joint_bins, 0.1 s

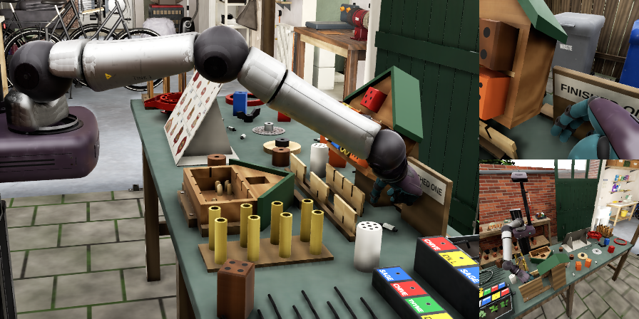R joints 26 82 19 40 40 49 -50, 763 -61 79, -9 57 -82, 98 20 3, 33, tips 15 23 125, 24 71 125, 7 71 125, -10 40 66, -21 39 60. Torso joints 785. Base. Camera 158 -1192 561, 23 92 -31, 97 -23 2

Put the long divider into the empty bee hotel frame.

130 129 131 133 134 127 140 88 128 128 128 128 128 128 128 128 128 128 128 128 128 128 128 128 128 128 128
